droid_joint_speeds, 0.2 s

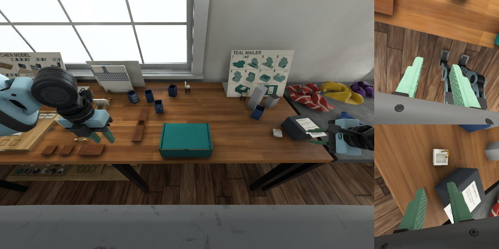R joints 103 97 -96 116 72 -43 -61, 452 -506 943, 58 4 -81, 81 -6 58, 32. L joints 111 64 -88 123 92 -92 59, 407 290 990, -1 0 -100, 1 -100 0, 40. Torso joints 449. Base. Head 0 50. Camera 166 0 1359, 64 0 -77, 0 -100 0

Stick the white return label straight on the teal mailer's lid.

[0.01, 0.21, -0.22, -0.61, 0.92, 0.70, -1.63, 0.72, -0.01, 0.00, 0.00, -0.01, 0.00, 0.00, 0.00, 0.64, 0.002, 0.000, 0.000, 0.00, 0.00, 0.00]
